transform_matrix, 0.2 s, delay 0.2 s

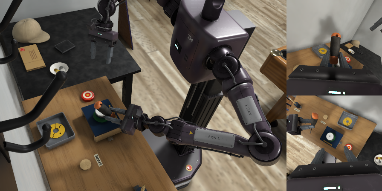R 477 -74 321, 21 34 -92, 69 -72 -11, 64. L 497 136 211, 70 -68 -25, -64 -74 22, 30. Base. Camera 681 708 1047, -32 -57 -76, -93 36 12
right matrix: 0.696 0.686 0.210 0.477 0.605 -0.718 0.344 -0.074 0.387 -0.112 -0.915 0.321; gripper: 0.064
left matrix: 0.330 -0.639 0.695 0.497 -0.004 -0.737 -0.675 0.136 0.944 0.220 -0.246 0.211; gripper: 0.030
base: 0.000 0.000 0.000

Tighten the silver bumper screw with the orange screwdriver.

right matrix: 0.824 0.547 0.145 0.477 0.517 -0.833 0.198 -0.073 0.229 -0.088 -0.969 0.369
left matrix: 0.155 -0.772 0.617 0.500 0.126 -0.604 -0.787 0.104 0.980 0.199 0.003 0.234; gripper: 0.000
